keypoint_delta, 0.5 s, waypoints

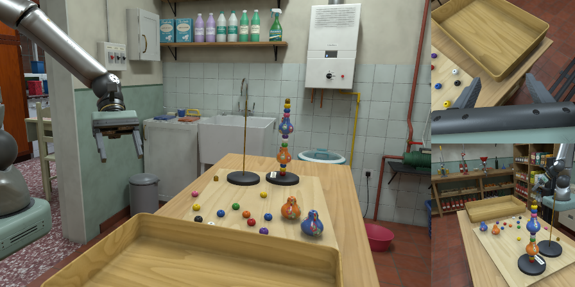R -226 203 744, 33 70 -63, -88 0 -47, 76. Camera 406, 0 22 97, 100 -2 0

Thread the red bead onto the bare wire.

R507539603542451516582452484
